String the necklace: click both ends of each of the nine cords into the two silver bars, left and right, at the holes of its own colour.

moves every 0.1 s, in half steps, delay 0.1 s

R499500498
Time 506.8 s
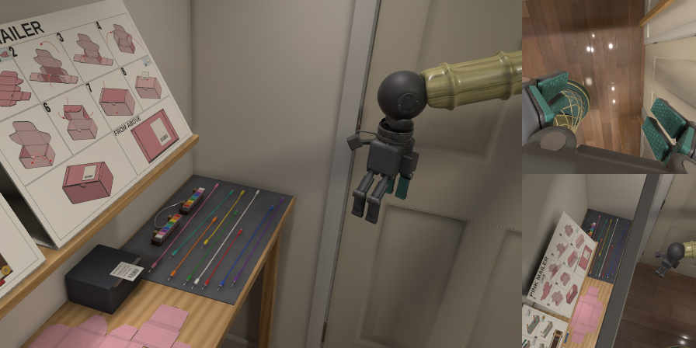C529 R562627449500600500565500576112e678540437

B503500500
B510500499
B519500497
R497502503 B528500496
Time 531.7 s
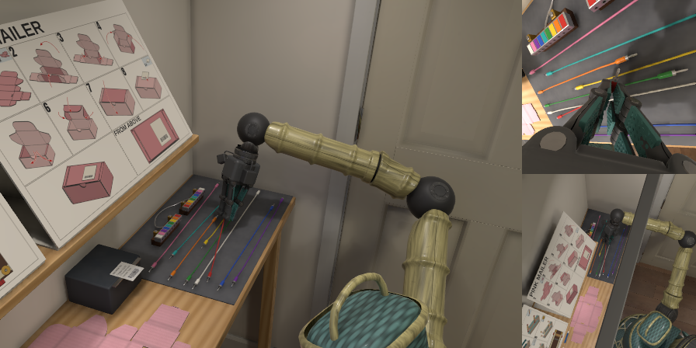C529 R482679518475590465572542555007e608656506

R469508534480436520500
R465510533478436517500
R461512532478440514500
R462516524482454510500
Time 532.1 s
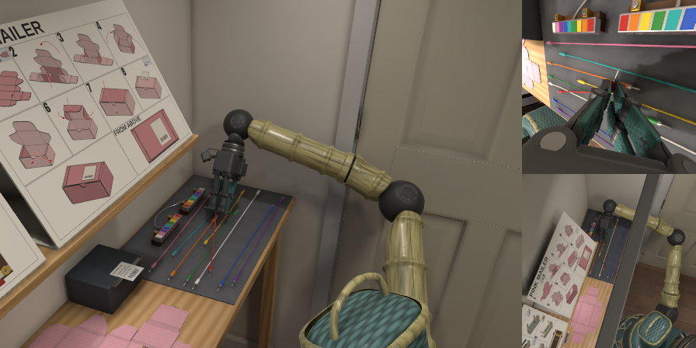C529 R475681526485580441534560573007e590664513

R468516516487472504500e429524515
R475510509496488501500e455516509
R479506504500496500500
R484502502
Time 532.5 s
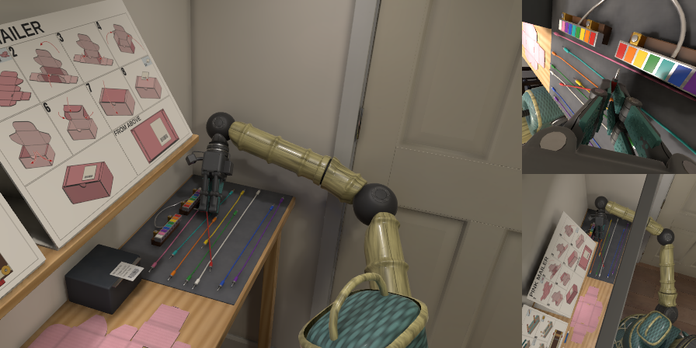C529 R470683528492576435523564573007e581667515

R484500502
R489500503
R489500503
hold
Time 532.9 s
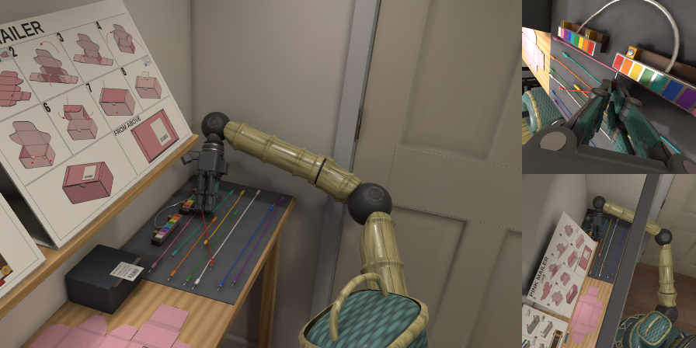C529 R467683529492576436523564573007e577667515

hold
hold
R496500501
R492500503
R489500503
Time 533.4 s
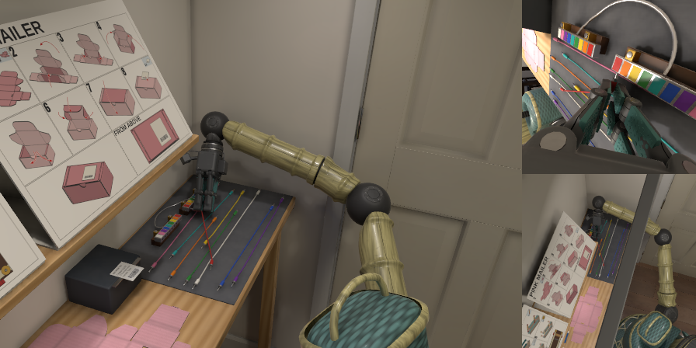C529 R466683529492576436523564573007e575667515

R489500503
hold
hold
hold
R490500502
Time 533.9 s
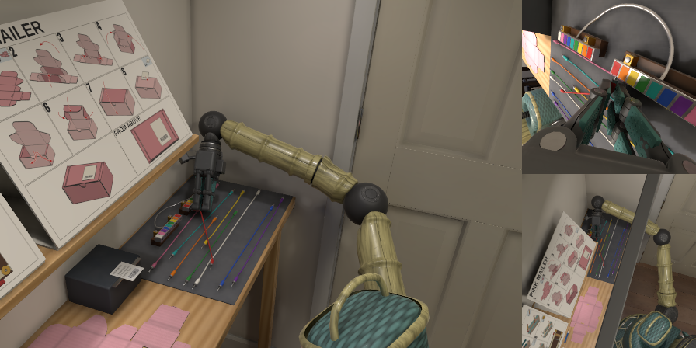C529 R465683530493576436523564573007e574667514

R486500503
R484500504
R486500503500502500492
hold
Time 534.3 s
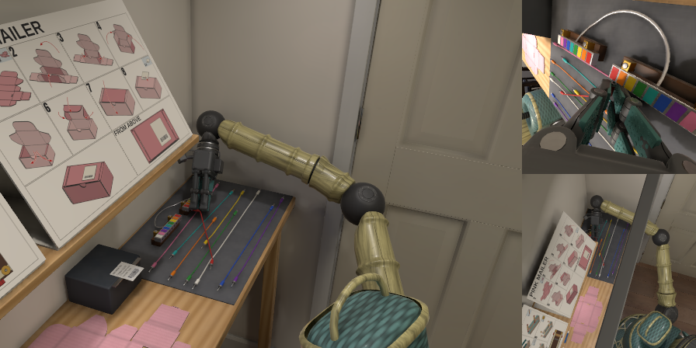C529 R464683530493576435524564573007e572667514

hold
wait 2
R494500500
R497500500501500501515
R499500499
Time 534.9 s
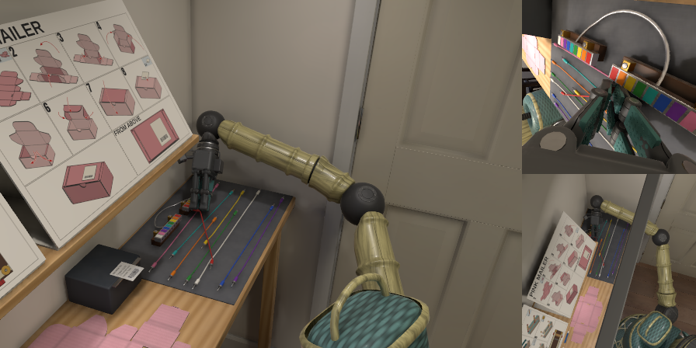C529 R464683530493576435524564573006e572667514

R499500499501500501500
R497506503
R497504503
R499494507
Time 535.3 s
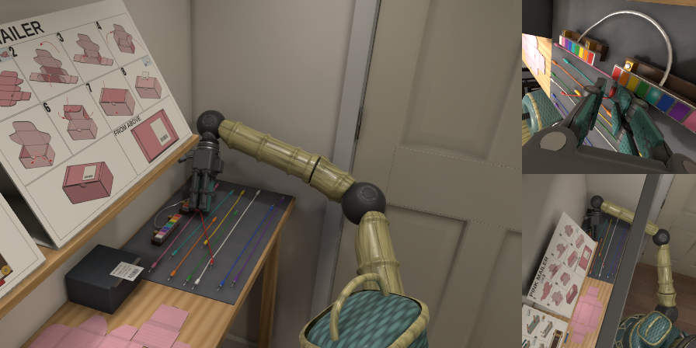C529 R464683530492576436523564573021e572667514

R503482511500500500533
R507472513
R510470507
R507482504
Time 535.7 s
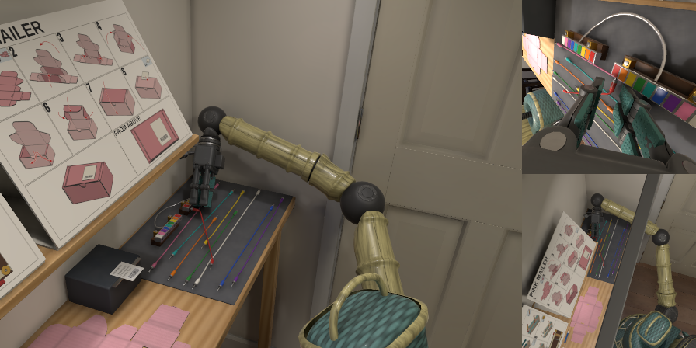C529 R465679532492576436524564573047e571665513

hold
hold
hold
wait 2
R510506496500500500460
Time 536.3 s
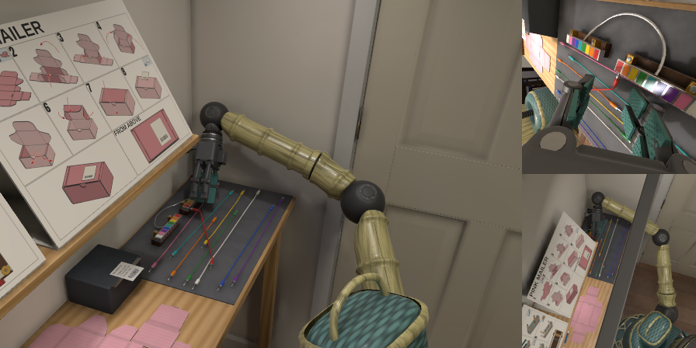C529 R466677533492576436524564573054e571665513

R520512491
R523516488
R518516487500500500482
R510516484
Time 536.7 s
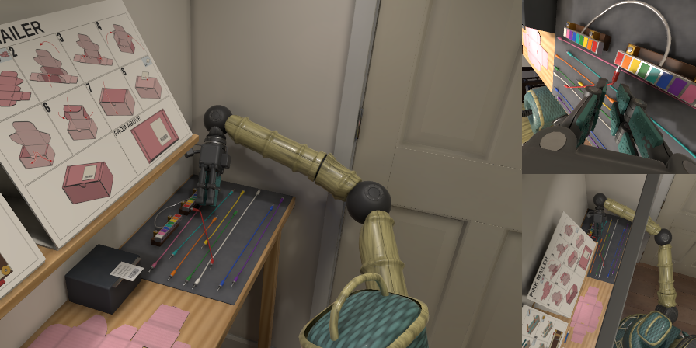C529 R469680531492576436524564573013e576665514

R503514486e514510506
R498510490e509512506
R499506496
R499502496
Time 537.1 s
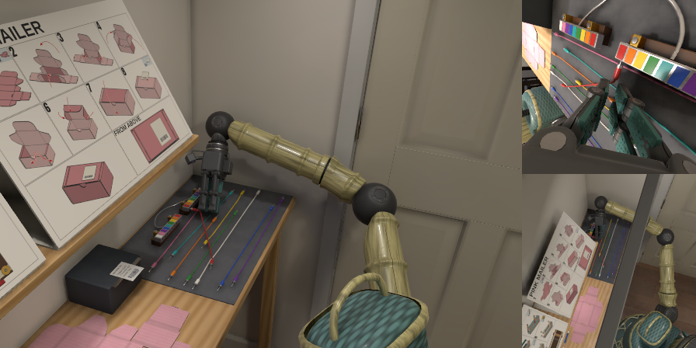C529 R470683528492576436524564573013e580667515

hold
R500500500500500500487
hold
hold
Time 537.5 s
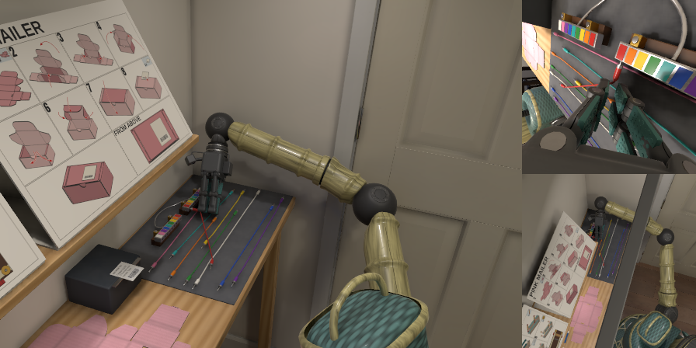C529 R470684528492576436523564573001e580667515

hold
R497498500
R492498500
R487500502
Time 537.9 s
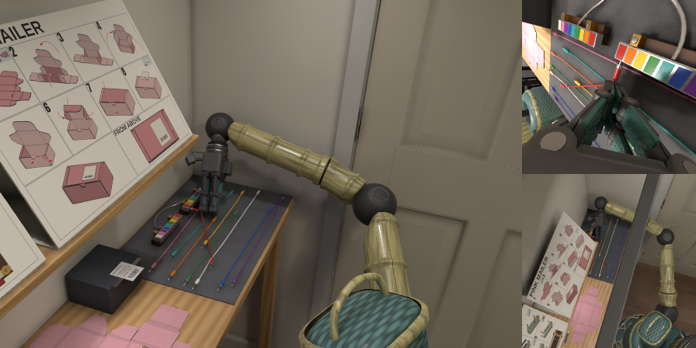C529 R470683528492576435523564573000e580667515

R486500503
R486502503
R484502504
R483502503
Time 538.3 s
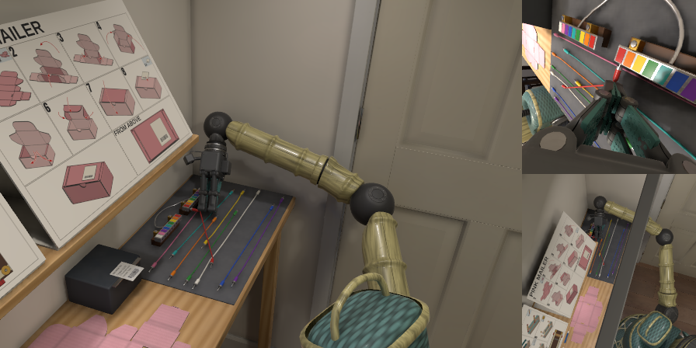C529 R469683528493576435523564573000e578667515

R484502502
hold
R490502502
hold
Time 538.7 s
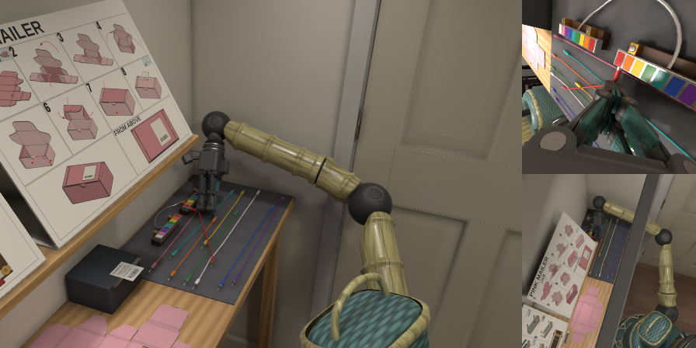C529 R468683529494576435523564573000e577667515

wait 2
R494504500
R497504500500502503515
R497502500
R497502500501502501500
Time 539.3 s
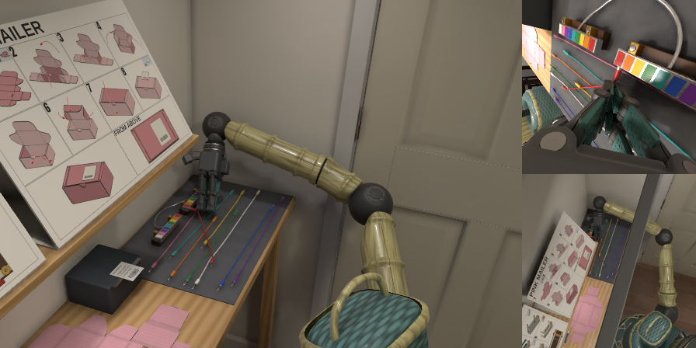C529 R468683529493576435523565573007e577667515

R496504501
R497500503
R497490506
R502480510500502500533
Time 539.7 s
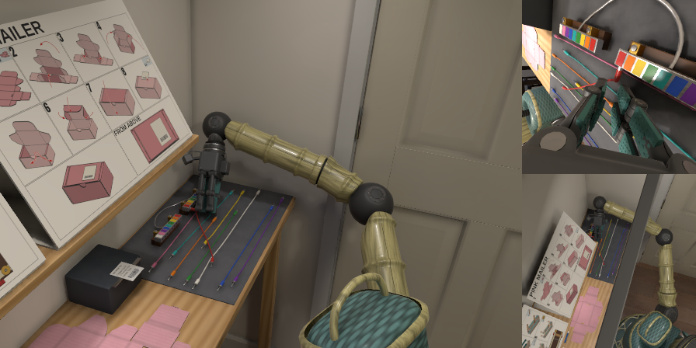C529 R468682529492576435523564573019e577667515

R507474513
R511470508
R507480504
hold
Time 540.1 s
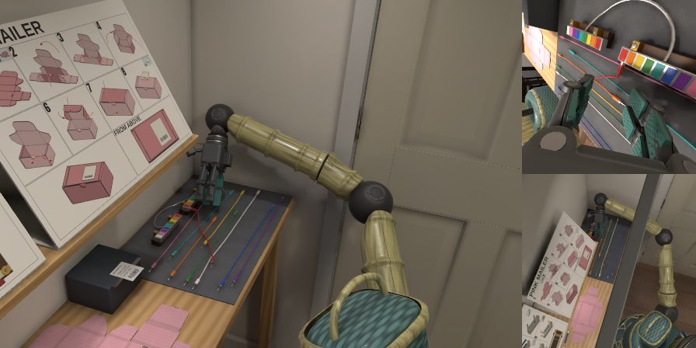C529 R470677531492576435524564573054e577665514

hold
hold
hold
hold
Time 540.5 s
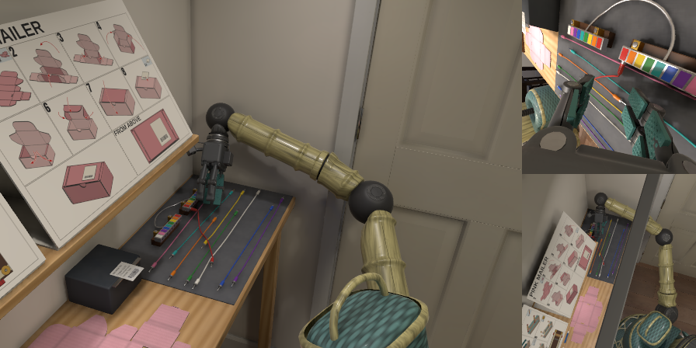C529 R470677531492576435524564573054e577665514

R510498487509488506500
R520496472516474513500
R529490459524460518500e534492497
R535492450534448522500e544490495
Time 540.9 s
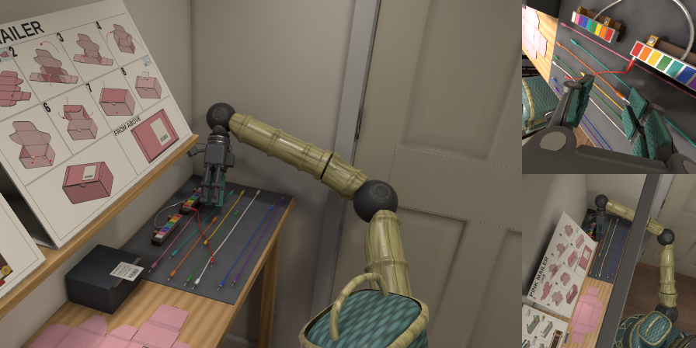C529 R474677526496582443505557582054e582664513

R538492444540444525500e551488491
R533492446543446525500e555488490
R529494450544446524500e552490490
R528496452544446521500
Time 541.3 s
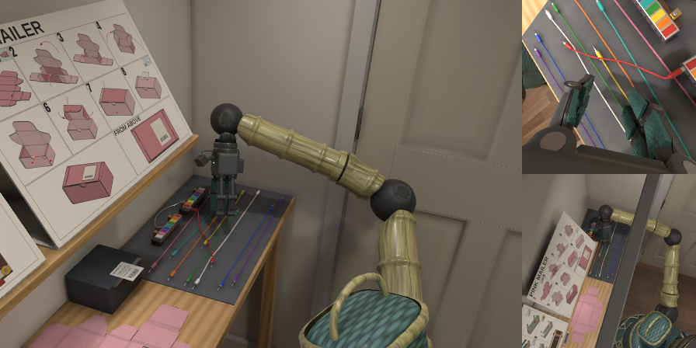C529 R481675514498596471460526588054e593661511

R522496455544446521500
R518496459544446518500
R514498463543446517500e541504495
R512500467541444518500e544514501
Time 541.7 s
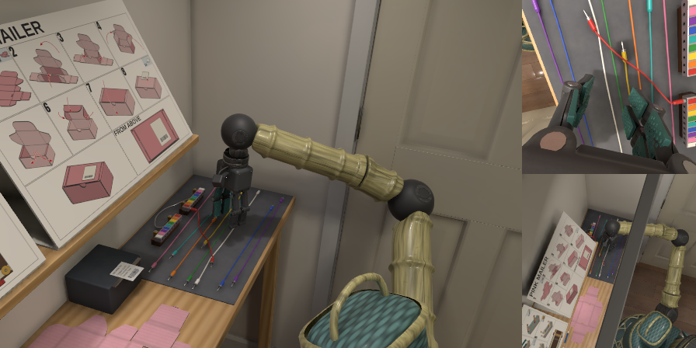C529 R485675505489599503425490566054e603660509

R512502473540444519500e548520502
R511504472540442519500e551526502
R510506470537442519500e552534504
R505510469531444517500e548538505
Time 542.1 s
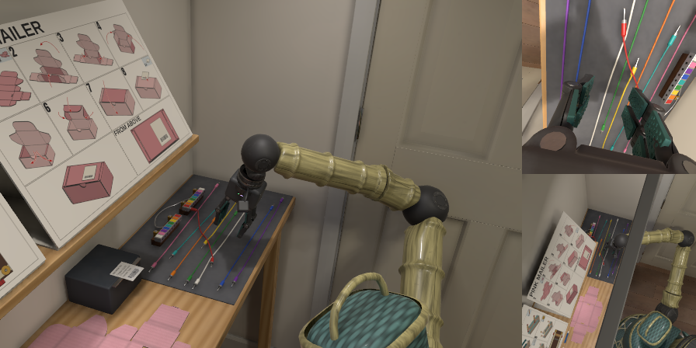C529 R488676499472593522410467527054e612664510

R493520459523450505500e518524507
R477528452510462490500
R459528462493480465500
R450524476484494445500
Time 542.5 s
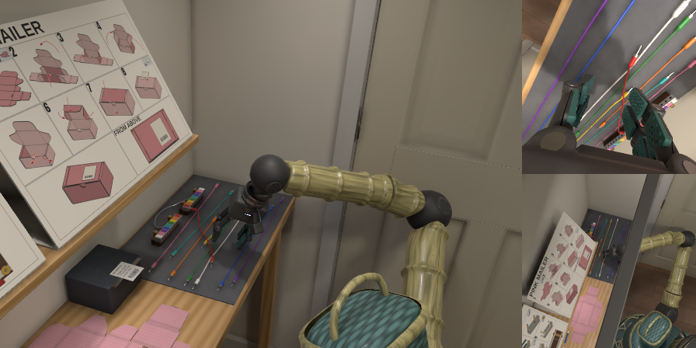C529 R484681490470593521405471491054e609665511

R452518486484498448500
R466512492487500462500
R484506499493502479500e452476489
R493502499e486486492
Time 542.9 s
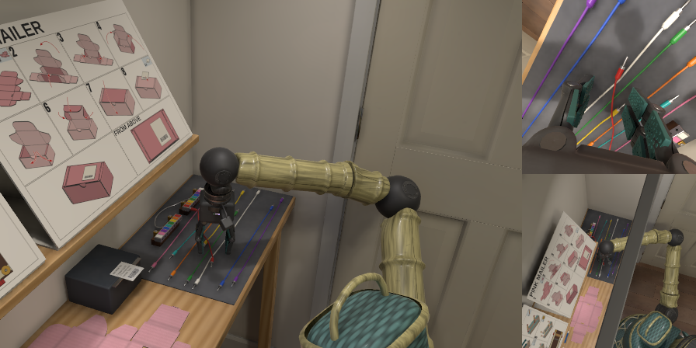C529 R476684488498599512400499492054e592658509

hold
hold
hold
hold
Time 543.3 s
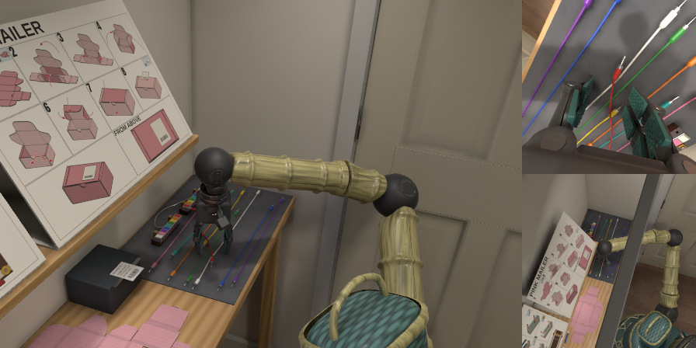C529 R476684488499599512400500492054e590656508

R500500492500504500460e501490493
R500500486500508500500e503478486
R500500480500512500500e503474483
R501504484500512500500e504476484
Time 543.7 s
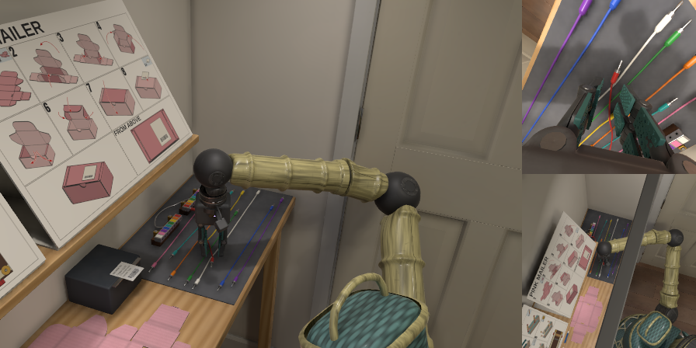C529 R476684486499599512400500496016e590654507

R500512492500508500500
R501514496
R507510499
R514502500
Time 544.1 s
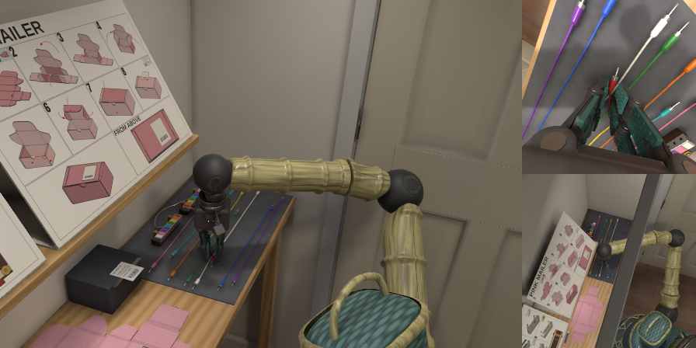C529 R477687485500599512400500501014e591651505

R518500501
R517500500
R510502498
R504506499
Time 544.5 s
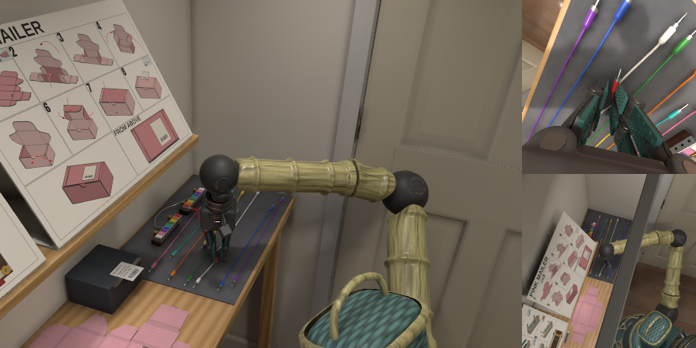C529 R480687485500599512400500501014e595652505

R500508500
R500512500
R500512500501500499486
hold
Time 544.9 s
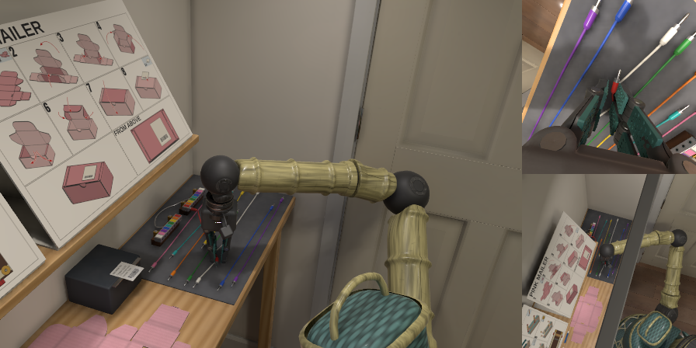C529 R480687485499599512400499501010e595652505

hold
hold
hold
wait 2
R500498517500506500500
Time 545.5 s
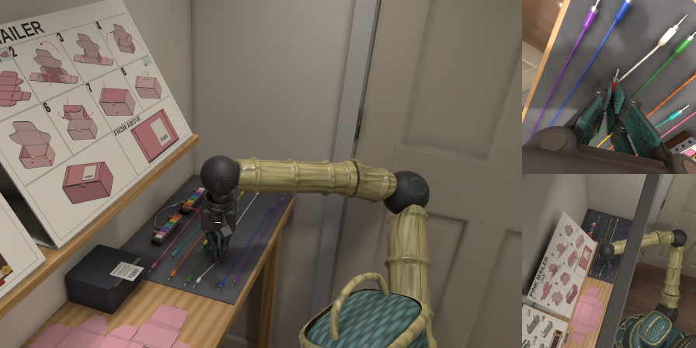C529 R480687485499599512400499502006e595652505

R498486534501516504500
R495482542503536514500
R495482540504556521500e527498495
R498488537509564523500e527496493
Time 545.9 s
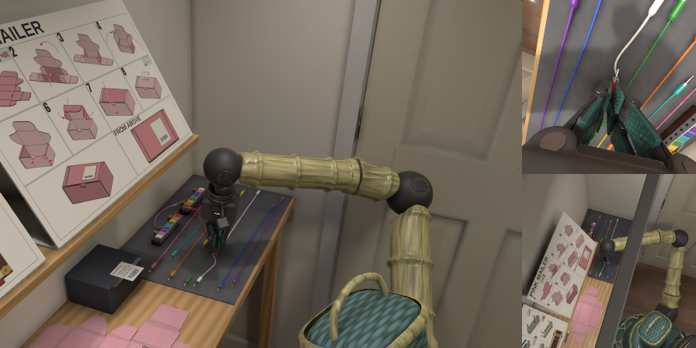C529 R479684493494599514404490528006e598651504

R496492533510564521500e521488487
R493492527513564521500e514480483
R490494524516564518500e504474479
R489496523519564515500e493466476
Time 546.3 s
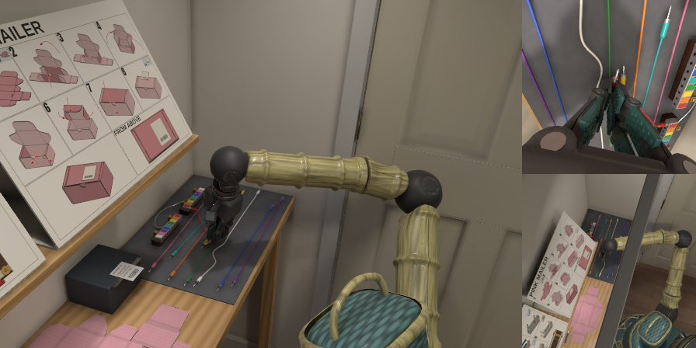C529 R478683499489596525427475563006e601649502

R486496520521564515500e480460472
R483496517521564513500e467456468
R480498517521564510500e452452464
R476500516524564507500e435450461
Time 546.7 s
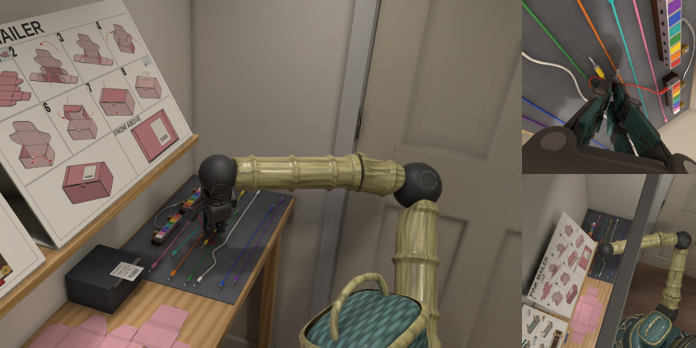C529 R474682504498589546473456585006e594638494

R473500516525564503500e420450458
R470502516525564500500e406454456
R468502516524562498500
R468504516518546498500e413462449
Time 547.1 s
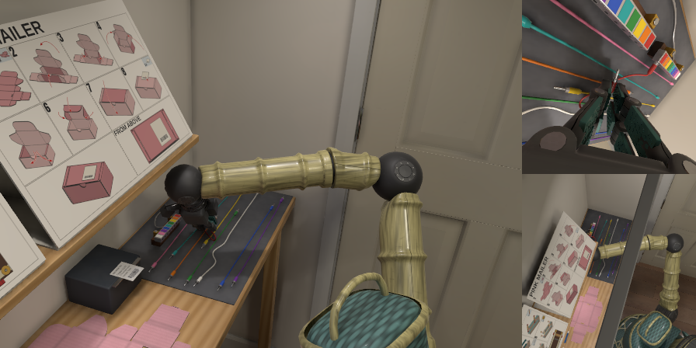C529 R468682508523579556514440579006e575628485

R470504513511528497500e434466450
R477502509506514500500e459482468
R483504506
R492504503
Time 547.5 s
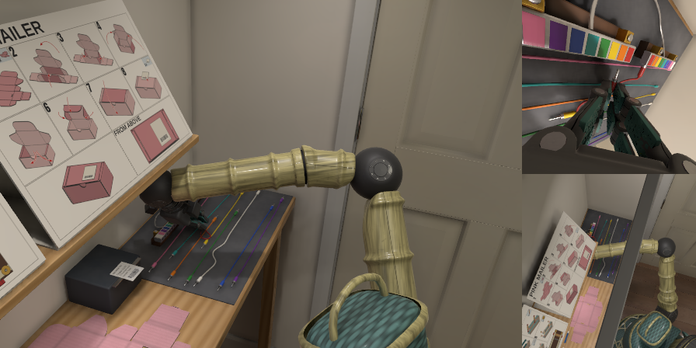C529 R463683510531576557524436573006e564624478

hold
hold
hold
R497498503
R494496506
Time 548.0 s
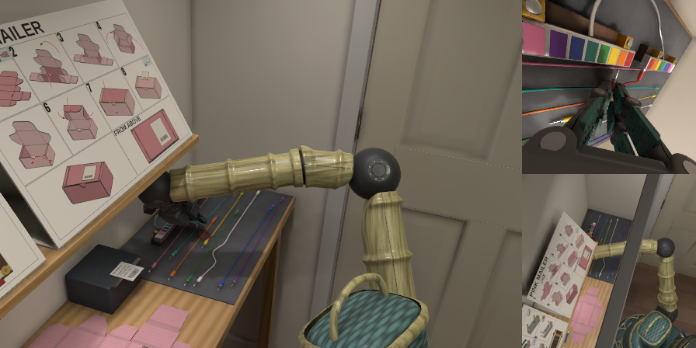C529 R463683510531576557524436573006e564624478

R493496507
R492498503
R490500502
R490500502
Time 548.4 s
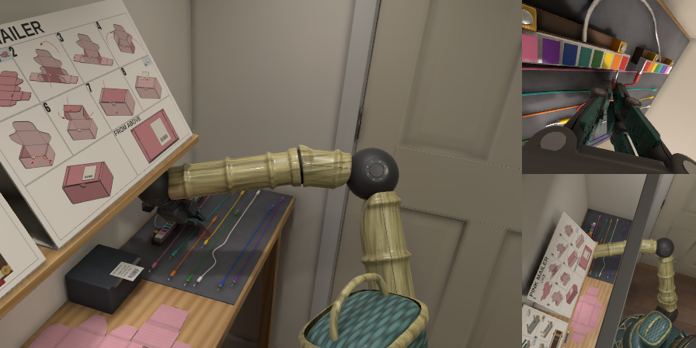C529 R462683511531576557524436573006e562624477

R490500504
hold
hold
R494500503
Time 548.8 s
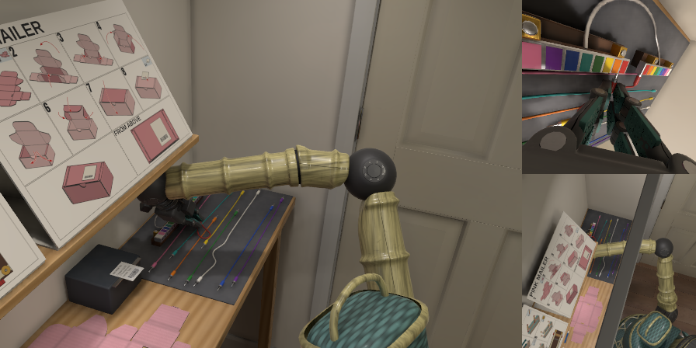C529 R460683511531576557523436573006e562625477

R492500503
R493500501
R499500501501500501510
R500500500500500500507
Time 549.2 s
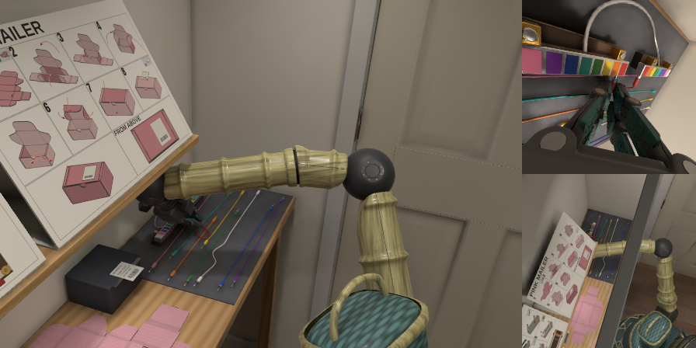C529 R460683512531576557524436573009e561625477

hold
hold
R503500500
R517500494
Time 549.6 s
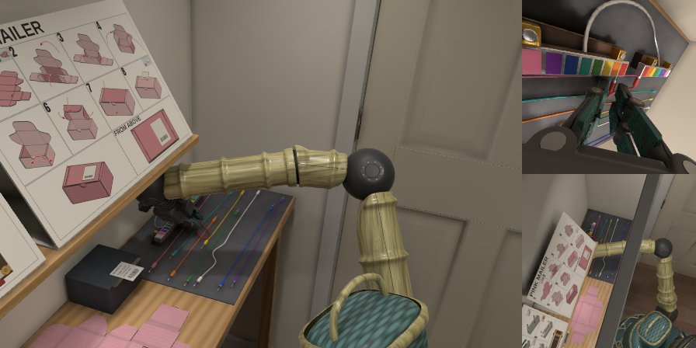C529 R460683512531576557523436573013e561625477

R532500490e533496507
R525498491e527498507
R510500496
hold
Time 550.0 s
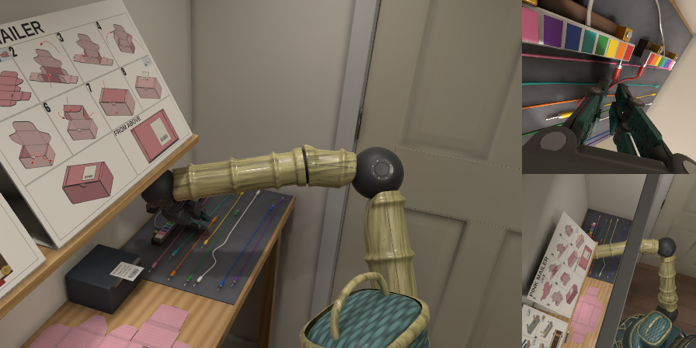C529 R464683510531576557524436573013e566624478

R500498500
R500500500500500500487
R500500500
hold
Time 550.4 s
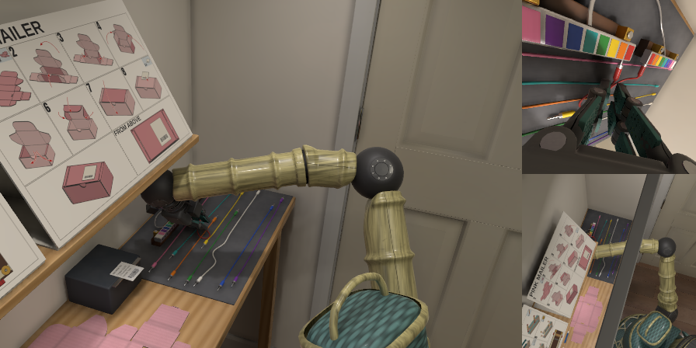C529 R465683510531576557523436573001e566624478

hold
hold
R493500501
R489500503
R486500503
